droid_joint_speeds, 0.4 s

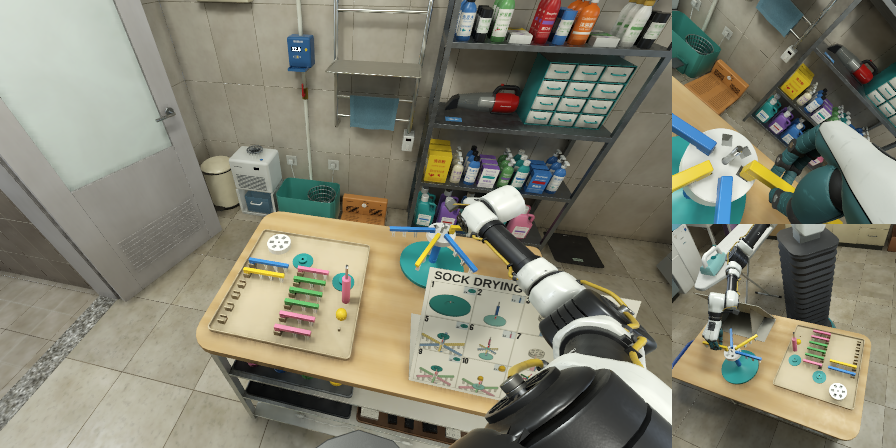R joints 7 57 70 34 -47 29, 430 -700 194, 5 -10 -99, 79 -60 11, 6, tips 15 36 124, 23 58 125, 6 57 125, -10 43 56, -22 42 51. Torso joints 440. Base. Head -30 42. Camera 63 -49 790, 64 -37 -67, -50 -87 0

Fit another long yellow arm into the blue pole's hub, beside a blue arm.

[0.01, -0.03, -0.03, -0.02, 0.02, -0.01, 1.00, 0.000, 0.000, 0.000, 0.000, 0.000, 0.000, 0.000, 0.000, 0.000, 0.000, 0.000, 0.000, 0.000, 0.000, 0.000, 0.000, 0.000, 0.000, 0.000, 0.00, 0.00]
